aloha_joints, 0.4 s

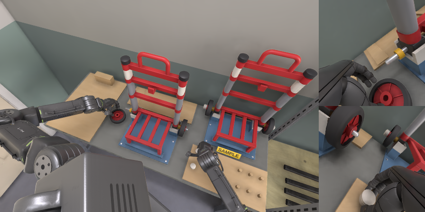R joints 38 32 -67 102 21 -61 58, 496 -52 22, -3 13 -99, 98 21 0, 19, tips 12 21 105, 21 54 105, 5 51 104, -9 36 47, -19 35 43. L joints -57 74 27 114 43 -34 53, 389 447 72, 4 -13 -99, -96 -27 0, 39, tips 12 -14 104, 20 -65 106, 5 -65 105, -8 -33 55, -18 -33 50. Torso joints 691. Base. Camera 128 -75 890, 45 34 -83, 61 -79 0
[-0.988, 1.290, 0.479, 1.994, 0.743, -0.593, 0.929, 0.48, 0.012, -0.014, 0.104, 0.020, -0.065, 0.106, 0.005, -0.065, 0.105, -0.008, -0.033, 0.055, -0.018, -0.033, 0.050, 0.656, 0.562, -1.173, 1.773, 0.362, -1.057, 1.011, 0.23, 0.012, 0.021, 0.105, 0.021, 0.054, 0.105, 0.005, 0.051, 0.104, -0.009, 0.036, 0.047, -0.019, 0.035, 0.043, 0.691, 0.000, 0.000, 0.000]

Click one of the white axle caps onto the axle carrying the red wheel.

[-0.988, 1.289, 0.479, 1.994, 0.743, -0.593, 0.929, 0.48, 0.012, -0.013, 0.104, 0.020, -0.064, 0.106, 0.005, -0.065, 0.105, -0.008, -0.034, 0.055, -0.018, -0.033, 0.050, 0.656, 0.562, -1.173, 1.773, 0.362, -1.057, 1.011, 0.29, 0.012, 0.020, 0.105, 0.021, 0.057, 0.105, 0.005, 0.053, 0.104, -0.009, 0.036, 0.046, -0.018, 0.035, 0.043, 0.691, 0.000, 0.000, 0.000]
